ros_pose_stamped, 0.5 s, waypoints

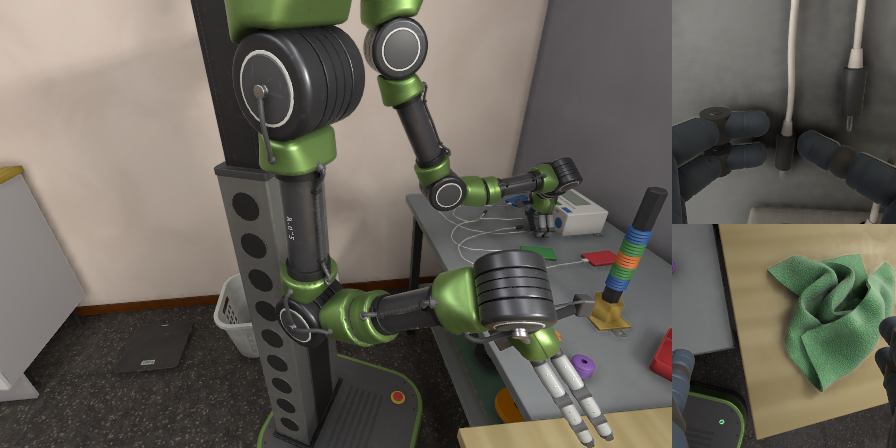R 447 -215 172, 55 1 -84, 33 -92 20, 126, tips 0 -75 146, 12 74 147, -12 74 147. L 489 510 1, 2 -5 -100, -36 93 -6, 18, tips 0 17 129, 12 -18 130, -12 -18 130. Base. Camera 297 -621 639, -35 79 -50, 92 38 -5
right_pose: {position: {x: 0.4472, y: -0.2153, z: 0.1725}, orientation: {x: 0.940, y: 0.190, z: 0.280, w: 0.051}}
right_gripper: {position: 0.1261}
right_thumb: {thumb_x: 0.0000, thumb_y: -0.0748, thumb_z: 0.1456}
right_index: {index_x: 0.0115, index_y: 0.0736, index_z: 0.1467}
right_middle: {middle_x: -0.0115, middle_y: 0.0736, middle_z: 0.1467}
left_pose: {position: {x: 0.4886, y: 0.5103, z: 0.0013}, orientation: {x: -0.185, y: 0.982, z: -0.029, w: 0.006}}
left_gripper: {position: 0.0177}
left_thumb: {thumb_x: 0.0000, thumb_y: 0.0172, thumb_z: 0.1285}
left_index: {index_x: 0.0115, index_y: -0.0176, index_z: 0.1298}
left_middle: {middle_x: -0.0115, middle_y: -0.0177, middle_z: 0.1298}
base: {forward: 0.0000, left: 0.0000, turn_left: 0.000}

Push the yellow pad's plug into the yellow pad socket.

right_pose: {position: {x: 0.4469, y: -0.2156, z: 0.1725}, orientation: {x: 0.940, y: 0.190, z: 0.280, w: 0.051}}
left_pose: {position: {x: 0.4883, y: 0.5098, z: -0.0063}, orientation: {x: -0.185, y: 0.982, z: -0.031, w: 0.006}}
left_gripper: {position: 0.0113}
left_thumb: {thumb_x: 0.0000, thumb_y: 0.0142, thumb_z: 0.1293}
left_index: {index_x: 0.0115, index_y: -0.0131, index_z: 0.1307}
left_middle: {middle_x: -0.0115, middle_y: -0.0127, middle_z: 0.1308}
